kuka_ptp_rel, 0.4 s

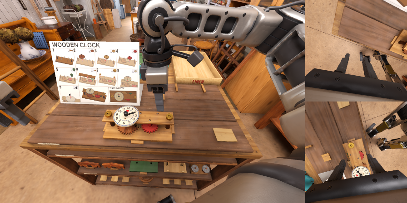R joints 101 43 -86 119 -75 102 17, 347 -157 216, -6 -9 -99, -87 49 0, 66. L joints 94 54 -85 101 -86 98 -151, 448 257 189, 0 0 -100, -30 -95 0, 40. Torso joints 429. Base. Head -23 45. Camera 115 -31 465, 65 -27 -71, -39 -92 0

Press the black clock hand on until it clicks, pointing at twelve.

R: PTP_REL {A1 -0.87, A2 -2.29, A3 -5.40, A4 -8.55, A5 5.91, A6 -0.65, A7 31.76}
R: GRIP(50.6)
L: PTP_REL {A1 0.11, A2 -0.21, A3 0.04, A4 -0.05, A5 0.09, A6 0.12, A7 0.18}
SET_torso({t1 -1.1})
